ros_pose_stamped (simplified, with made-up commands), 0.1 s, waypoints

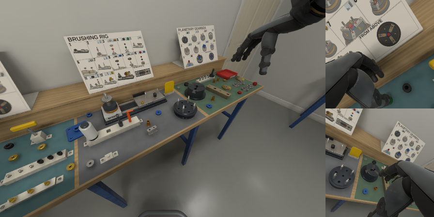R 510 -291 1209, 0 0 -100, 99 17 0, 96, tips 17 -13 122, 29 106 123, 6 107 125, -18 107 121. L 362 741 995, 2 0 -100, -82 -57 -1, 38, tips 17 -19 124, 26 -74 125, 6 -74 124, -13 -40 67. Base. Head 0 42. Camera 134 0 1342, 74 0 -67, 0 -100 0
right_pose: {position: {x: 0.5099, y: -0.2909, z: 1.2090}, orientation: {x: -0.643, y: -0.766, z: -0.001, w: 0.001}}
right_gripper: {position: 0.0960}
right_thumb: {thumb_x: 0.0169, thumb_y: -0.0126, thumb_z: 0.1220}
right_index: {index_x: 0.0291, index_y: 0.1060, index_z: 0.1235}
right_middle: {middle_x: 0.0056, middle_y: 0.1069, middle_z: 0.1246}
right_ring: {ring_x: -0.0180, ring_y: 0.1068, ring_z: 0.1211}
left_pose: {position: {x: 0.3617, y: 0.7411, z: 0.9953}, orientation: {x: -0.885, y: 0.466, z: -0.008, w: 0.002}}
left_gripper: {position: 0.0384}
left_thumb: {thumb_x: 0.0167, thumb_y: -0.0192, thumb_z: 0.1237}
left_index: {index_x: 0.0260, index_y: -0.0742, index_z: 0.1247}
left_middle: {middle_x: 0.0056, middle_y: -0.0739, middle_z: 0.1243}
left_ring: {ring_x: -0.0131, ring_y: -0.0404, ring_z: 0.0668}
base: {forward: 0.0000, left: 0.0000, turn_left: 0.000}
head: {pan: 0.001, tilt: 0.733}

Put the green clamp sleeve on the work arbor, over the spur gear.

right_pose: {position: {x: 0.5092, y: -0.2908, z: 1.2089}, orientation: {x: -0.647, y: -0.762, z: 0.002, w: 0.003}}
left_pose: {position: {x: 0.3451, y: 0.7693, z: 0.9661}, orientation: {x: -0.903, y: 0.431, z: -0.003, w: 0.001}}
left_gripper: {position: 0.0383}
left_thumb: {thumb_x: 0.0168, thumb_y: -0.0190, thumb_z: 0.1237}
left_index: {index_x: 0.0262, index_y: -0.0725, index_z: 0.1244}
left_middle: {middle_x: 0.0056, middle_y: -0.0742, middle_z: 0.1241}
left_ring: {ring_x: -0.0131, ring_y: -0.0407, ring_z: 0.0671}
head: {pan: 0.018, tilt: 0.733}
